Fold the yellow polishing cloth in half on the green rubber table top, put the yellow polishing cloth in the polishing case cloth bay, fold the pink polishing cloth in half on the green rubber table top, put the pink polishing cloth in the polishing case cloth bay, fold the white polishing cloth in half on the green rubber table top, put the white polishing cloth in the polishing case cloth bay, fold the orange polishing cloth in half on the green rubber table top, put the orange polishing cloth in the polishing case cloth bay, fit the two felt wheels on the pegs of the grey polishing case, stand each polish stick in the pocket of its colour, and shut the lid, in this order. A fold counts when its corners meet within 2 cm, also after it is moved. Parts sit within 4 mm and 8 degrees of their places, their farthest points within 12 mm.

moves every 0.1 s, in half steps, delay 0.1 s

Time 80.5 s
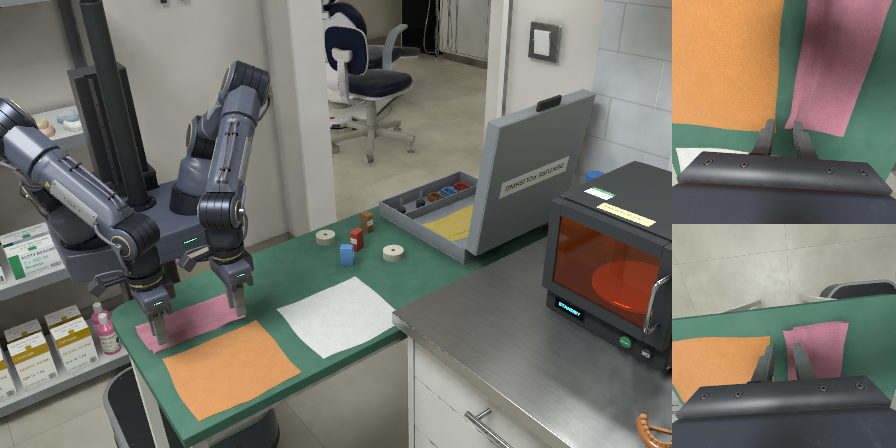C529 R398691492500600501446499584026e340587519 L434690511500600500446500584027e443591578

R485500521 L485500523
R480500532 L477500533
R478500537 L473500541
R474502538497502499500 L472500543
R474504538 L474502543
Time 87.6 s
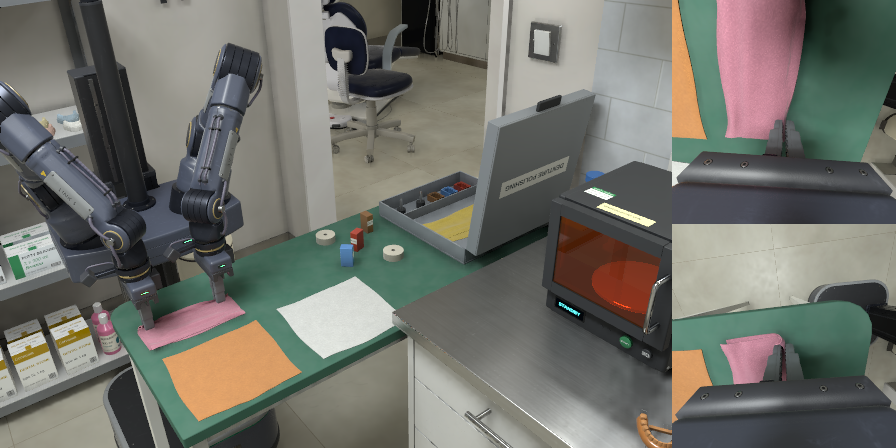C529 R385698512500600501446500584006e336580524 L420698533499600500446500584005e439583583

R502502495 L505502496
L503504497
R501504497498500501490
hold
R501504497
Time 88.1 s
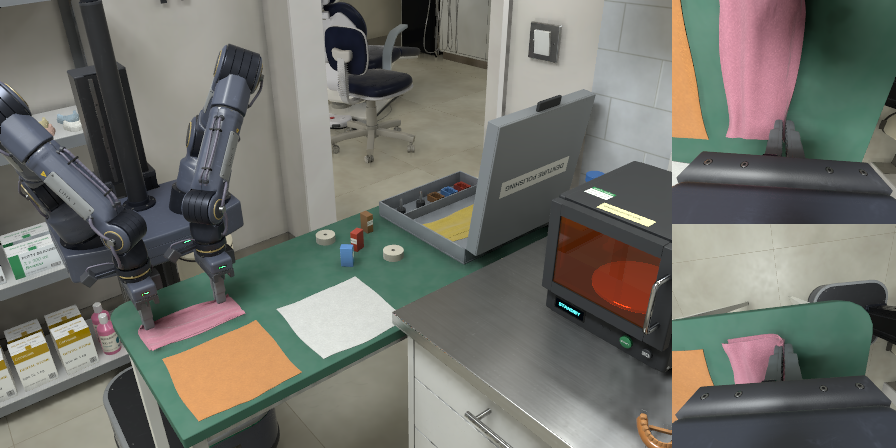C529 R385698512499600500446499584002e336580524 L420698533499600500446500584005e439583583

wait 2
R501496497 L503496497
R502488495499500498500 L503486497
R504476494 L504474494500500500495
R503466492 L503464492
R508458488 L508456488
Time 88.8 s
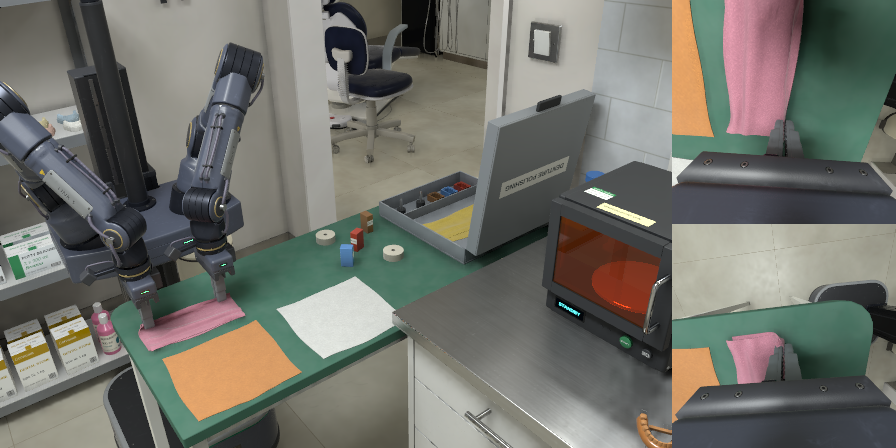C529 R386695510500600500446500584002e334578525 L421695531499600500446499584003e440582585

R512452482 L513452484499500498500
R513450480 L513452480
R513452480 L513452480
R512450482 L512450482
R510450487 L510450487
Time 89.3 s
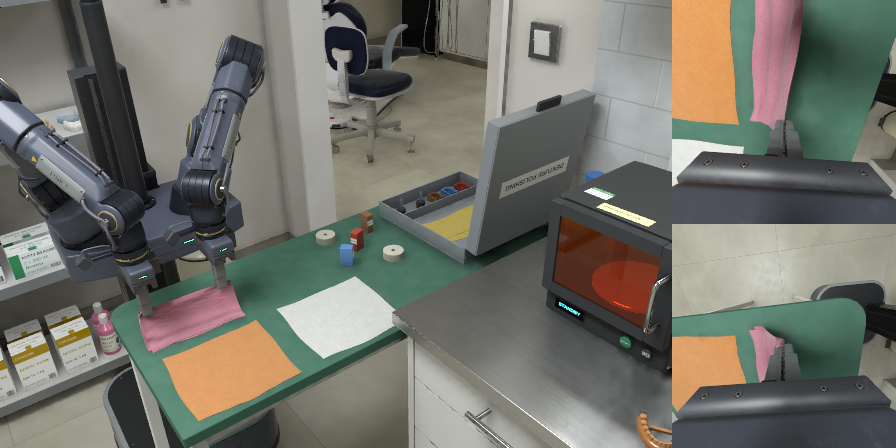C529 R389682505500600500446500584002e331576528 L424682526500600500446500584002e440579589

R507448491 L507448491
R504446494 L504446494
R502444499 L500444500
R498444501 L499444503
R498446501 L499446503
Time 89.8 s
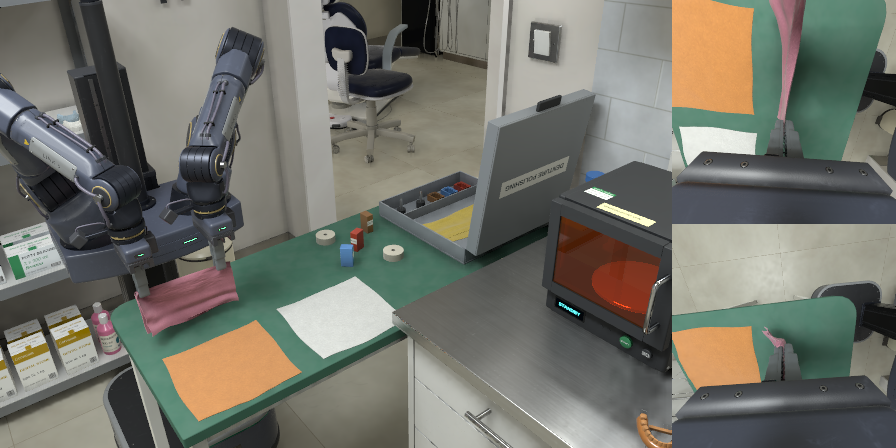C529 R391668503500600500446500584002e327572532 L426668524500600500446500584002e439575594

R499446503 L500446500
R499452503 L501452502
R499460503 L501460502
R501470502 L499470503
R500478500 L499480503
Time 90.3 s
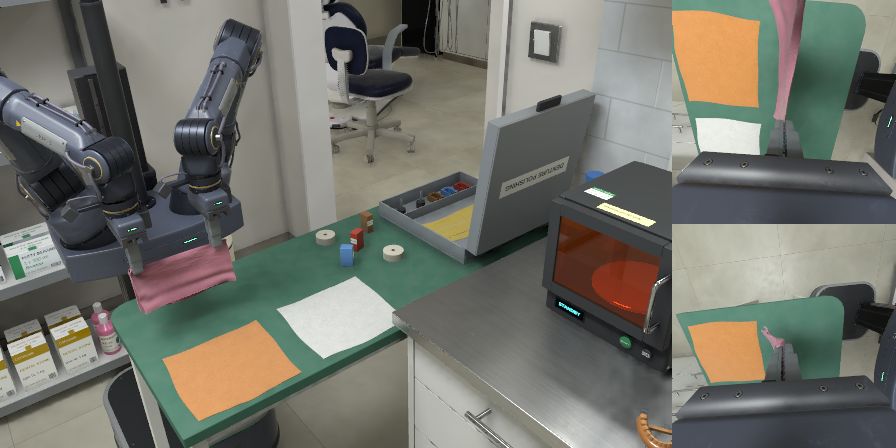C529 R391656503500600500446500584002e324570535 L426656524500600500446500584002e438572598

L499488503
R499496503
hold
L501500502
hold
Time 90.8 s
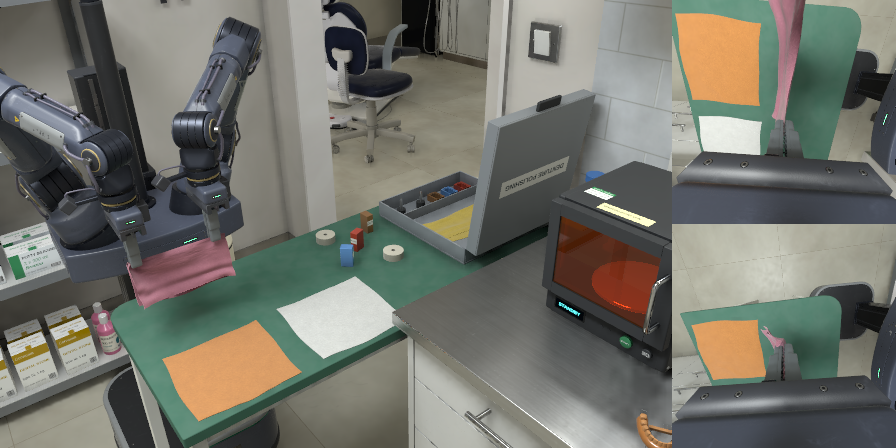C529 R391654503500600500446500584002e324569536 L426654524500600500446500584002e438572598

hold
hold
hold
hold
hold
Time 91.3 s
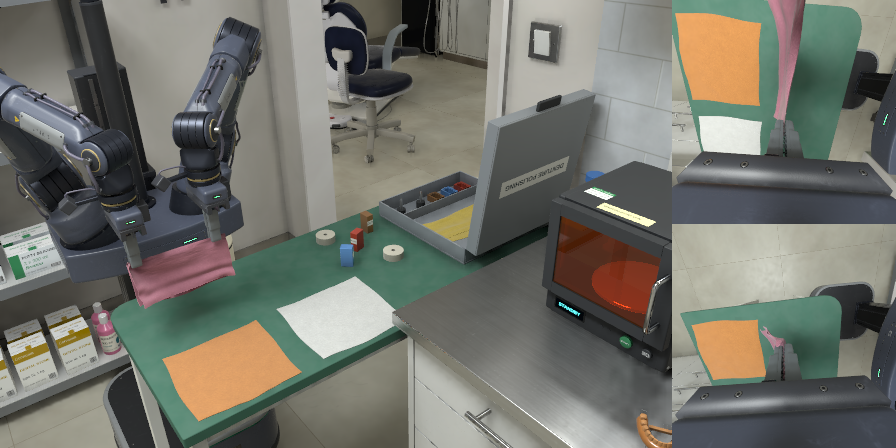C529 R391654503500600500446500584002e324569536 L426654524500600500446500584002e438572598

hold
hold
hold
hold
hold
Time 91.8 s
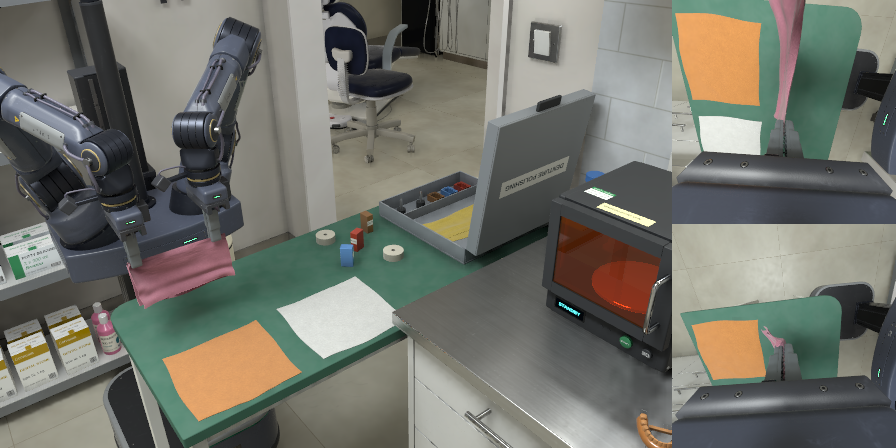C529 R391654503500600500446500584002e324569536 L426654524500600500446500584002e438572598

hold
hold
hold
hold
hold
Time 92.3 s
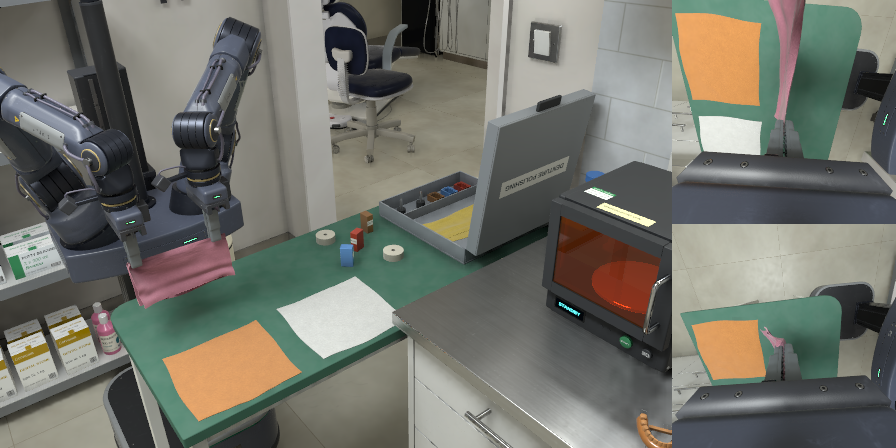C529 R391654503500600500446500584002e324569536 L426654524500600500446500584002e438572598

hold
B500502500
B501508500
R501498502 B503517500
B504526500
R504498505498500501500 L504500505500500500500 B506535500
B507543500
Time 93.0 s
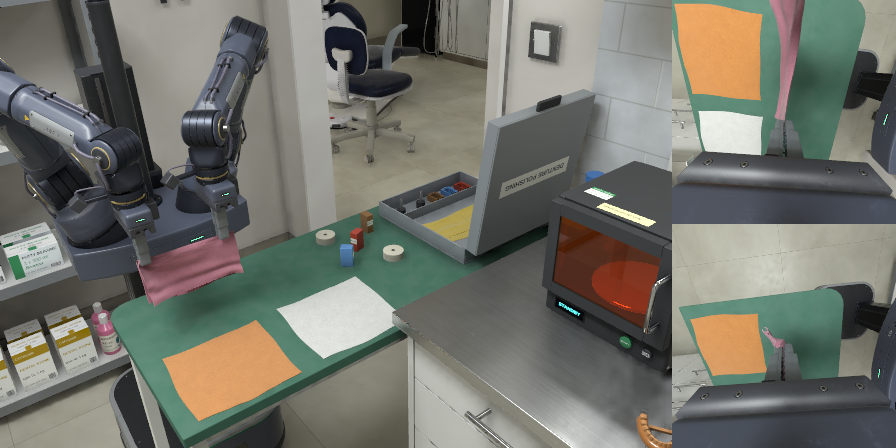C529 R398654506500600500446500584002e334569540 L433654527500600500446500584002e448572602

R501498502 B508549499
B508555499
B509561500
B510564500
B511566500
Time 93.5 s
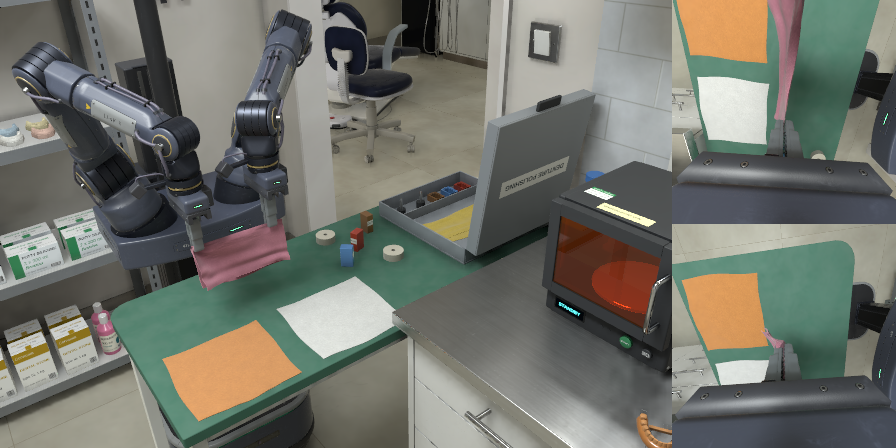C529 R425654518500600500446500584002e362569553 L460654539500600500446500584002e476572614

L498498501 B511569500
B511569500
B511570499
B510566499
B510564500
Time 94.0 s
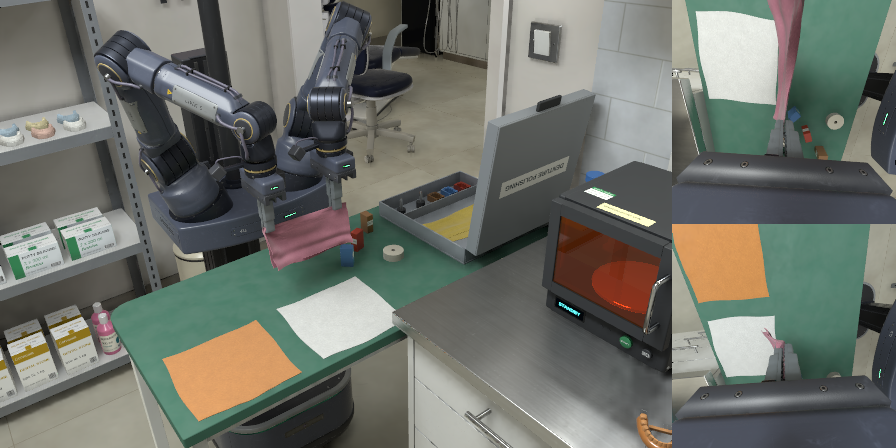C529 R460654533500600500446500584002e396569568 L495654554500600500446500584002e510572629

B509559500
B508554500
B507548500
B507540500
B506533500
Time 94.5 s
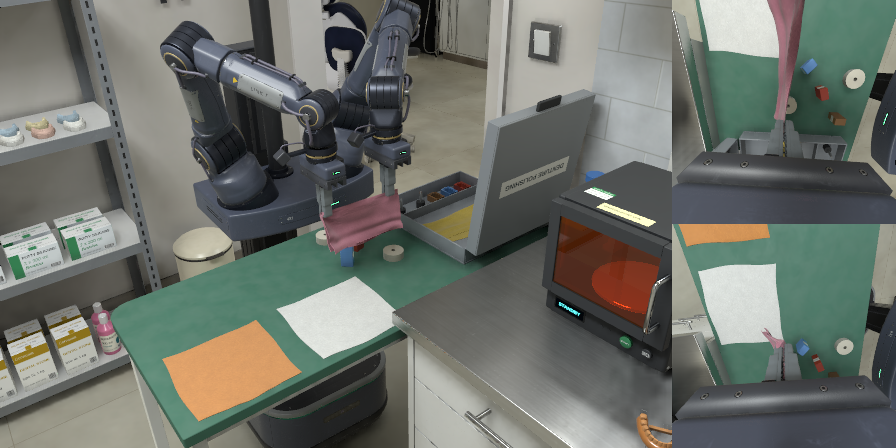C529 R487654545500600500446500584002e422569579 L522654566500600500446500584002e536572641

B504523500
B502515500
hold
hold
hold
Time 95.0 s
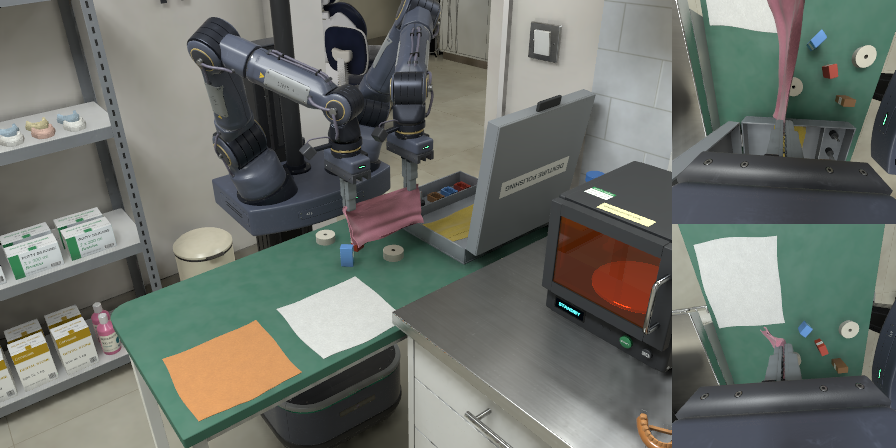C529 R495654549500600500446500584002e428569582 L530654570500600500446500584002e542572643

hold
hold
hold
hold
hold
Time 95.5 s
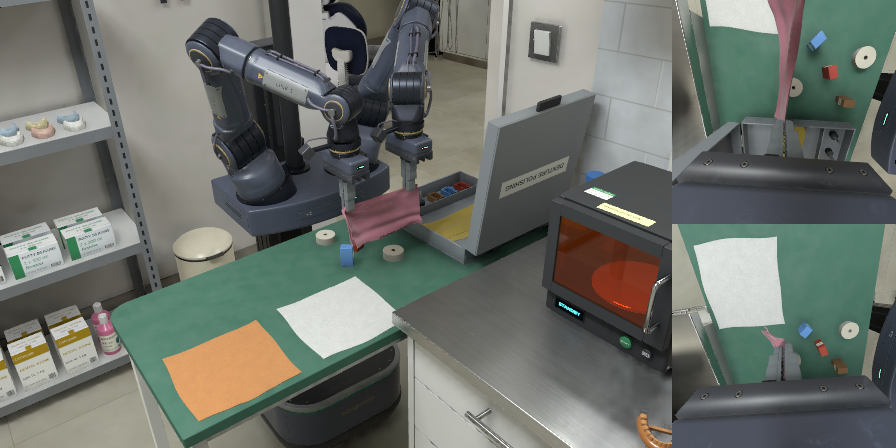C529 R495654548500600500446500584002e428569582 L530654569500600500446500584002e542572643

R509498505 L509498507
R522498511 L520498512
R535500518 L535500518
R548500522497500499500 L548500524497500499500
R562500527 L561500529
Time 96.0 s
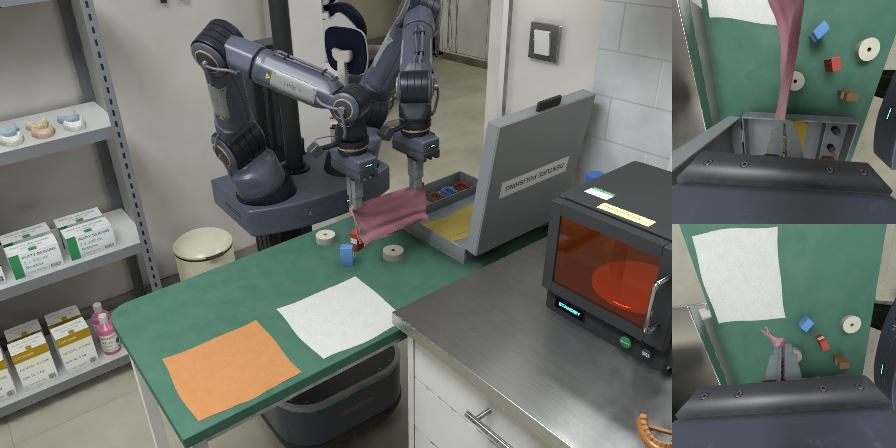C529 R502654551500600499446501584002e433570581 L536654572500600499446501584002e545571647

R575498531497498497500 L572500534499498498500
R580500533 L579500535499498498500
R578500533 L579500535
R576500534497498499500 L577498536497500497500
R578500533497498497500 L577500536
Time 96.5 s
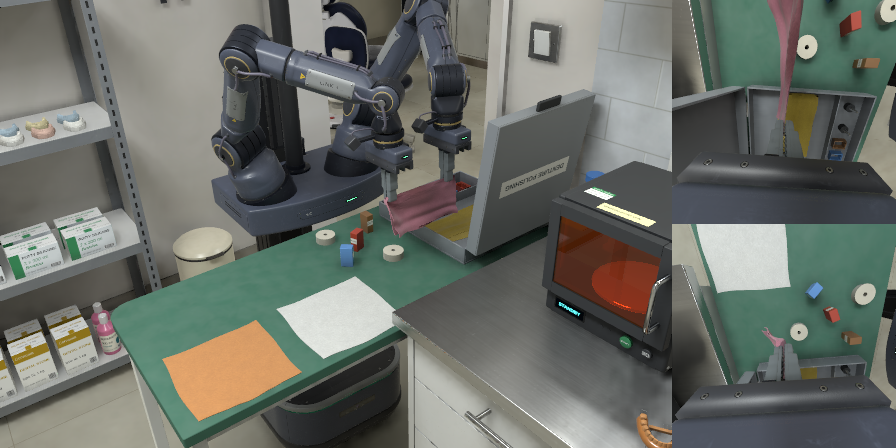C529 R522654559501600497445503584002e448574580 L557654581502600497446503584002e550570657

R579500535 L577500536497498497500
R580500533497500499500 L579500535
R577500532497500497500 L577498536
R575500532 L574498535499500498500
R575500532497498497500 L574500535497498497500
